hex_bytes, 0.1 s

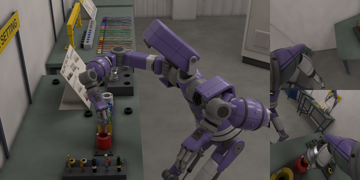R -176 1032 1490, 1 100 0, 52 0 -85, 54, tips 15 12 125, 24 81 125, 5 81 125, -10 42 56. L 193 895 1017, 0 100 0, 83 0 55, 96, tips 15 12 123, 21 -106 124, 4 -106 125, -13 -107 122. Base. Camera 1217, -1 50 86, 100 1 0

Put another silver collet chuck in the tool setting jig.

7EE7F881A8197F481D96080080080080080080080D80A8037FF8177ED800800800800800800000800800800800800800800800800800800800800800800
